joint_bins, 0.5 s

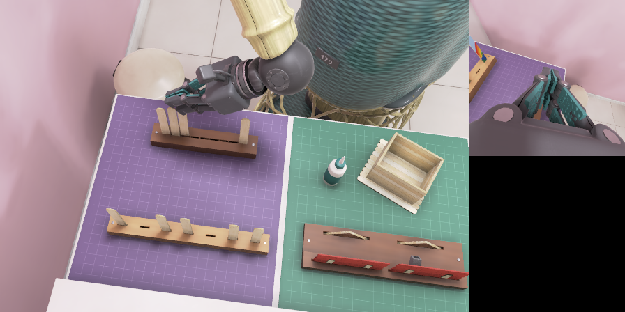R joints 150 14 50 136 -80 -86 -29, 526 -119 171, 45 -63 -63, -81 -58 0, 1. Torso joints 466. Camera 793 230 899, -32 -25 -91, -67 74 3

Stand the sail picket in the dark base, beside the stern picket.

124 125 125 129 124 131 134 0 128
